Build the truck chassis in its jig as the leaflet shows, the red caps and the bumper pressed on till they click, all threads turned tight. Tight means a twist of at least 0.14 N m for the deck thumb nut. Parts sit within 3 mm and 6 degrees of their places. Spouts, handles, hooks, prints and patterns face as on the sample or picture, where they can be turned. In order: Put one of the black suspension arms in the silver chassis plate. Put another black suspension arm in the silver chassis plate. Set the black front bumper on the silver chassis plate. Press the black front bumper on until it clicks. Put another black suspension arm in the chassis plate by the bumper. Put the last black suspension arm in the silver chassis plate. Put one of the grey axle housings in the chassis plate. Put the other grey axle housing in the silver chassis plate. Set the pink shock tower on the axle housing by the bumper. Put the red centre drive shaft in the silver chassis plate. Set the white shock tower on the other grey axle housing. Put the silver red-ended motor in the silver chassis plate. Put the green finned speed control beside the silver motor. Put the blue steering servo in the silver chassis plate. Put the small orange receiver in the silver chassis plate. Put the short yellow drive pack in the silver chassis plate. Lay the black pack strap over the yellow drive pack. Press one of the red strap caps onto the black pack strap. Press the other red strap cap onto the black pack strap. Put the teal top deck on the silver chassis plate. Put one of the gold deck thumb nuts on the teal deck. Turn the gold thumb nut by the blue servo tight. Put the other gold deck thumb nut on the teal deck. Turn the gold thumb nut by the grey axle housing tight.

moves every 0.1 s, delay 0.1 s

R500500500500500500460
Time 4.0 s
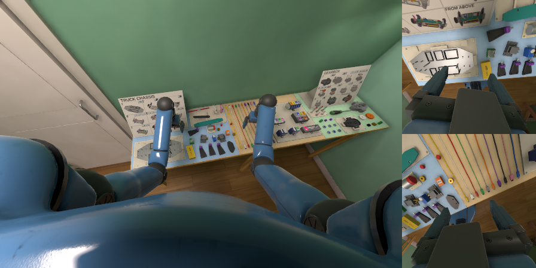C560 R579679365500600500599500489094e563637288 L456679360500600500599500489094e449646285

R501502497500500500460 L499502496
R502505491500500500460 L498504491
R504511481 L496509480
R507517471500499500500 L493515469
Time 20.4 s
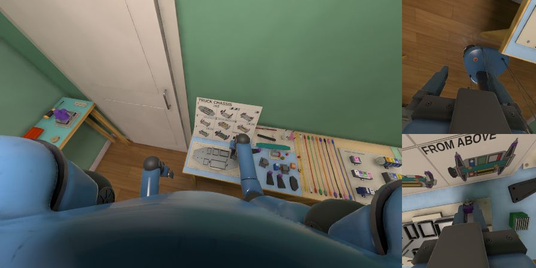C560 R557721346504598519598500480023e553650256 L442708298500600500599500489094e449644218

hold
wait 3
R500495499
R500489499
R500483500
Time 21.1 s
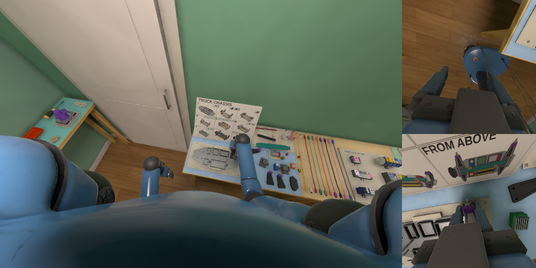C560 R557720346504598519598500480031e553650256 L442708298500600500599500489094e449644218

R501479500500498500500
R505483500499493500500
R510490500499487500500
R517495500498479500500
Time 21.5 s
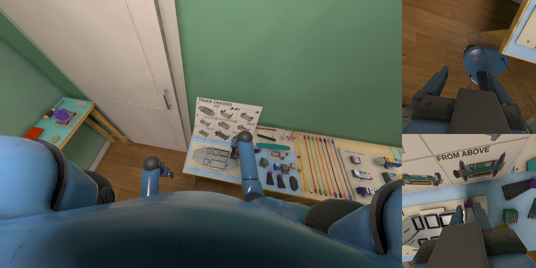C560 R558712346503598519599500485031e553650255 L442708298500600500599500489094e449644218

R522499500497472500500
R528501499496465499500
R532500499496460498500
R533500499496458498500
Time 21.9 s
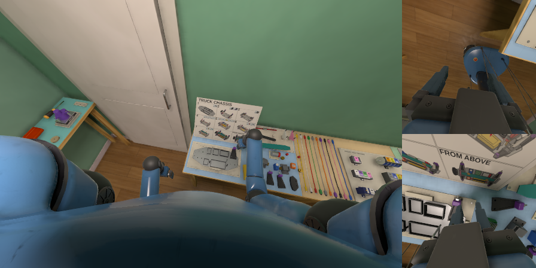C560 R568711346496599514596500527031e556650259 L442708298500600500599500489094e449644218

R533500498496458497500
R534500498496458496500
R534500499497458496500
R533499499498459496500
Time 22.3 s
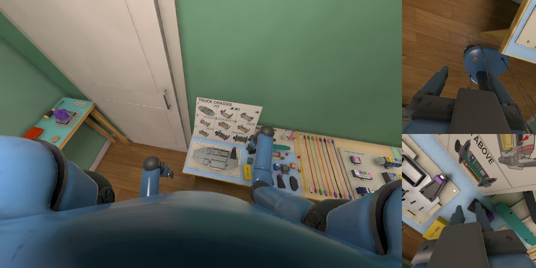C560 R583711345494600505561500579031e561647267 L442708298500600500599500489094e449644218

R531500499499462496500
R526503499500469496500
R519505500500477497500
R511506500500486498500
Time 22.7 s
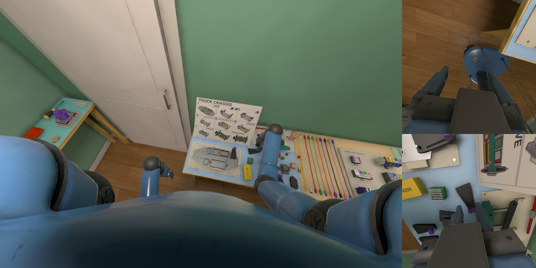C560 R596712344498600500509500600031e566645271 L442708298500600500599500489094e448644218

R505508500500493499500
R502506500
R501502500
R500501500500500499500
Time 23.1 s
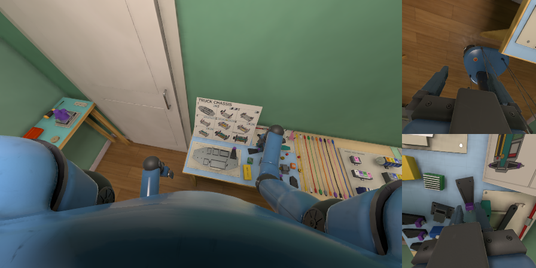C560 R600715345499600500494500600031e567644273 L442708298500600500599500489094e449644218

hold
hold
hold
hold
R500503500
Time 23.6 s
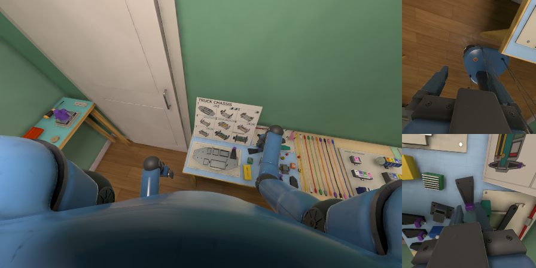C560 R600715345500600500494500600031e567644273 L442708298500600500599500489094e449644218

R500507500
R499512500
R499516500
R500514500
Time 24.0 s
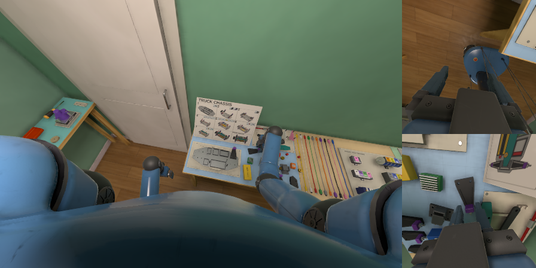C560 R600718345500600500494500600031e567644273 L442708298500600500599500489094e449644218

R501508500
R500503500
hold
R500500499
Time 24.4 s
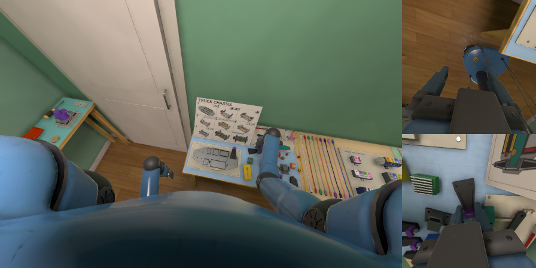C560 R600723345500600500494500600031e568644274 L442708298500600500599500489094e449644218

R500500499500500500469
hold
hold
hold
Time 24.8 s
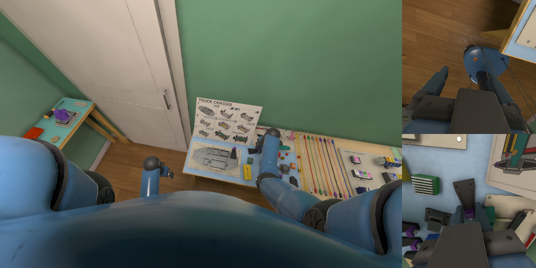C560 R600723345500600500494500600031e568644274 L442708298500600500599500489094e449644218

hold
hold
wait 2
R500495500
R499488499
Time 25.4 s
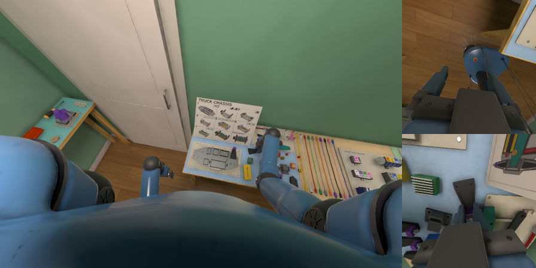C560 R600723344500600500494500600021e568644274 L442708298500600500599500489094e449644218

R495480496500504500500
R490475493500510500500
R482479486500519501500
R475486480500527501500
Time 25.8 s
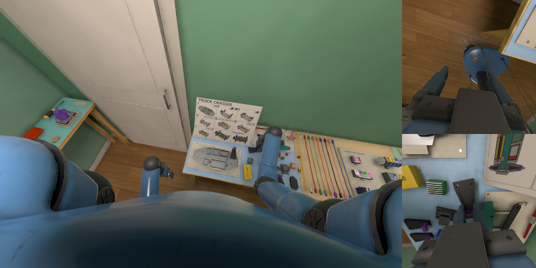C560 R596714342500600500506500600021e565646270 L442708298500600500599500489094e448644218

R467493474500534500500
R461498470500540500500
R458500468500543501500
R458500467499543501500
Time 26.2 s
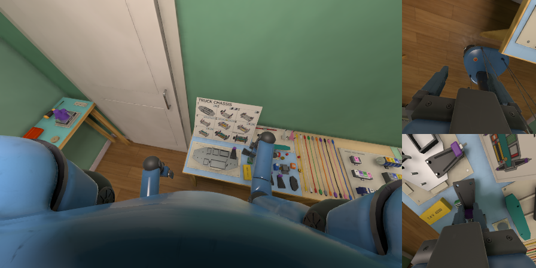C560 R581711330500600501558499582021e558650256 L442708298500600500599500489094e449644218

R459501468499543501500
R459501469500543500500
R460500469500542500500
R463501471500539501500
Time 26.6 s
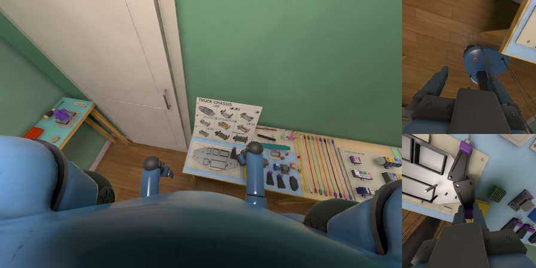C560 R563711316501600500596499529021e552651239 L442708298500600500599500489094e449644218

R469503476500533501500
R477506483500525501500
R486508490500515501500
R494509495500507501500
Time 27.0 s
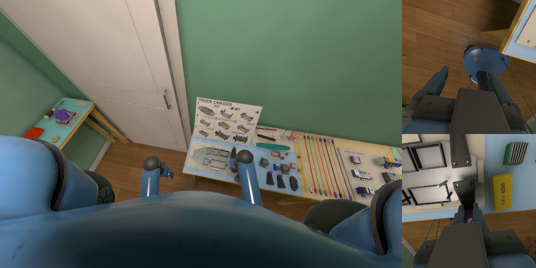C560 R550713307500600500599500485021e553650227 L442708298500600500599500489094e449644218

R497506498500503500500
R499503499
R500501500
hold
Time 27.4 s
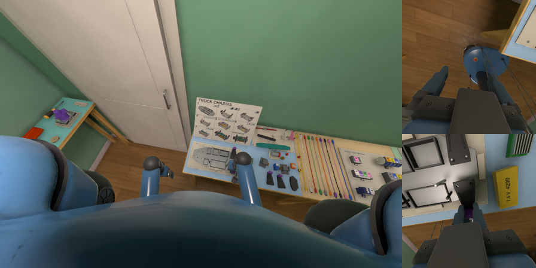C560 R549715305500600500598500481021e554650226 L442708298500600500599500489094e449644218

hold
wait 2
R499501500
R499502500
R500502500
